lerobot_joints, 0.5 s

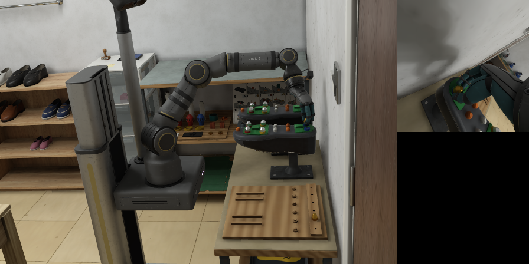R joints -45 38 -47 64 -9 78 76, 566 53 194, 0 0 -100, 38 -92 0, 19, tips 13 23 105, 21 55 105, 5 55 105. Torso joints 405. Base. Camera 515 -1448 790, -20 90 -38, 98 17 -11
{"j1.pos": -45.1, "j2.pos": 37.9, "j3.pos": -47.3, "j4.pos": 63.6, "j5.pos": -8.8, "j6.pos": 77.8, "j7.pos": 75.8, "grip.pos": 24, "thumb_x.pos": 13.4, "thumb_y.pos": 22.9, "thumb_z.pos": 104.7, "index_x.pos": 20.8, "index_y.pos": 54.9, "index_z.pos": 105.3, "middle_x.pos": 5.4, "middle_y.pos": 54.8, "middle_z.pos": 105.4, "t1.pos": 405.3, "forward.pos": 0.0, "left.pos": 0.0, "turn_left.pos": 0.0}

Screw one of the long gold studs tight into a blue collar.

{"j1.pos": -40.2, "j2.pos": 17.4, "j3.pos": -36.5, "j4.pos": 86.8, "j5.pos": -7.4, "j6.pos": 46.1, "j7.pos": 30.2, "grip.pos": 25, "thumb_x.pos": 12.4, "thumb_y.pos": 22.9, "thumb_z.pos": 104.7, "index_x.pos": 19.8, "index_y.pos": 55.0, "index_z.pos": 105.3, "middle_x.pos": 5.4, "middle_y.pos": 55.9, "middle_z.pos": 105.4, "t1.pos": 405.3, "forward.pos": 0.1, "left.pos": 0.1, "turn_left.pos": 0.0}
